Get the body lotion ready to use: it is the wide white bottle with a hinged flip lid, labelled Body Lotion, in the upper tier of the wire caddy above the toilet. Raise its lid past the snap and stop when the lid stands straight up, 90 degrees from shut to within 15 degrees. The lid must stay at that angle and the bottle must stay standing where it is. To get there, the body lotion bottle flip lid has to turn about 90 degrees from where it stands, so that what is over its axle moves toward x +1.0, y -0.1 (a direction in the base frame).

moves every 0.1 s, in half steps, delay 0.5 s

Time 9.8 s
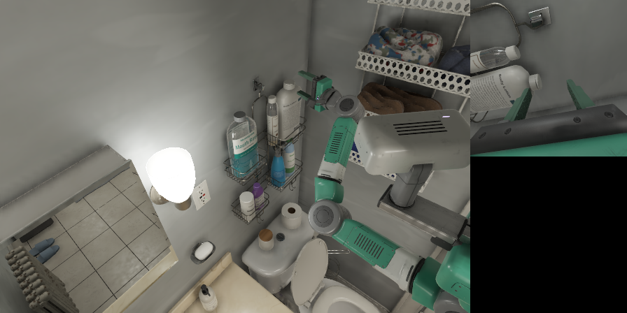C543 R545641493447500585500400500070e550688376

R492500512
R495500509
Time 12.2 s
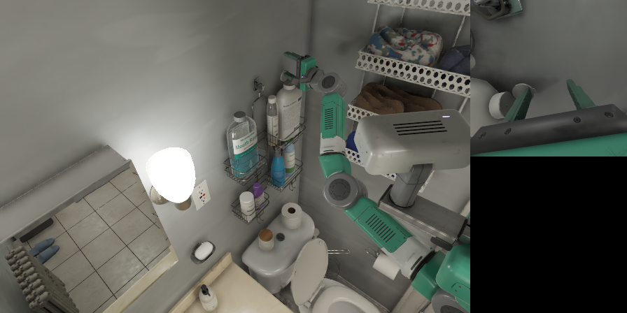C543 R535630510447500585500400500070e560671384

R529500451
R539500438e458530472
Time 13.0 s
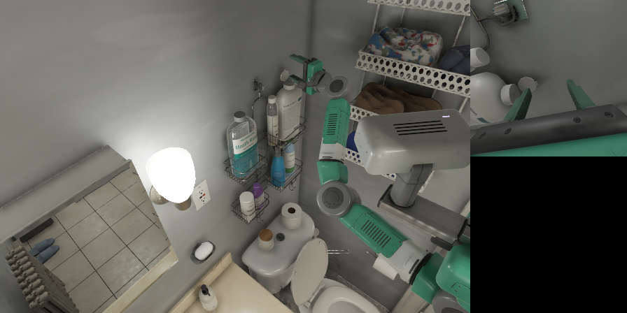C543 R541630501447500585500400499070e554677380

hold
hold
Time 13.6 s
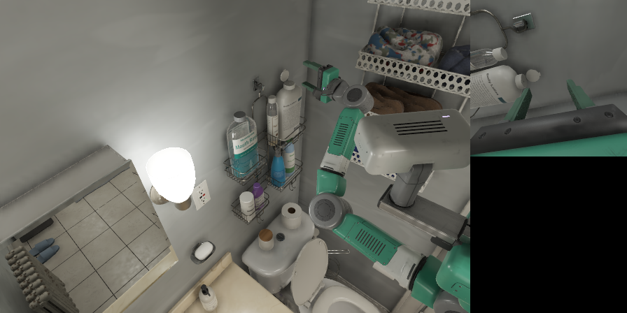C543 R549630488447500585500400499070e549682376

hold
hold
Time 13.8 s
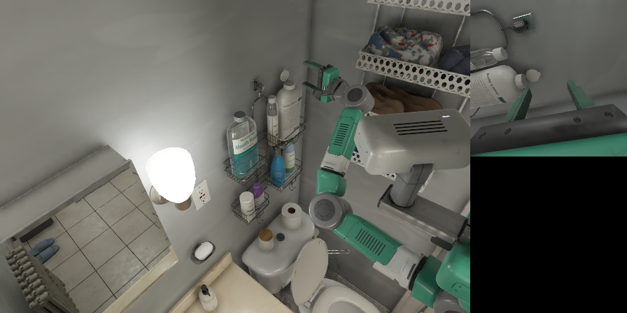C543 R549630488447500585500400500070e549682376

hold
hold
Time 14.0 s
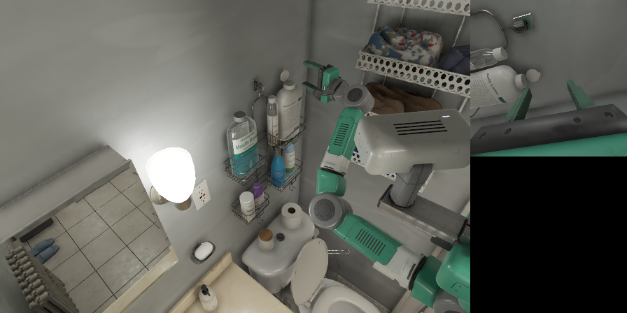C543 R549630488447500585500400500070e549682376

hold
hold
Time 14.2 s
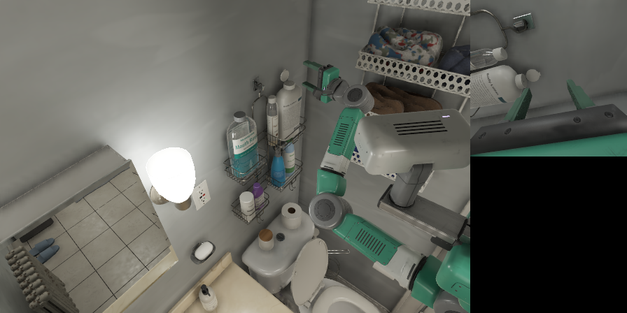C543 R549630488447500585500400500070e549682376

hold
hold
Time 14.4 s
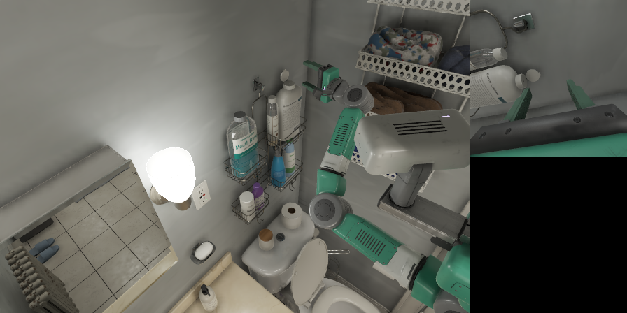C543 R549630488447500585500400500070e549682376

done
